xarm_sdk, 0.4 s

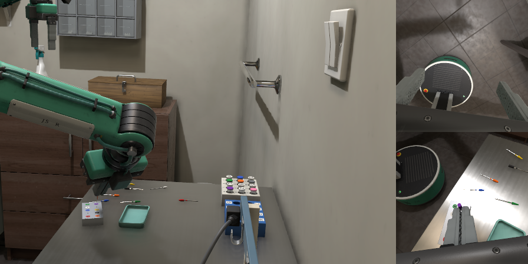R 409 -681 58, 8 68 -73, 99 -11 0, 1. L 574 -71 306, 0 0 -100, 0 -100 0, 110. Camera -43 -1442 392, 67 71 -23, 74 -68 4
right.set_servo_cartesian([408.5, -680.9, 58.5, 179.7, -43.1, 83.9])
right.set_gripper_position(9)
left.set_servo_cartesian([573.8, -71.4, 306.3, -179.9, 0.1, 0.0])
left.set_gripper_position(850)

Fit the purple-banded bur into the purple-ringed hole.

right.set_servo_cartesian([408.0, -678.3, 55.1, 179.7, -42.9, 84.0])
right.set_gripper_position(0)
left.set_servo_cartesian([573.7, -71.2, 306.3, -179.9, 0.1, 0.0])
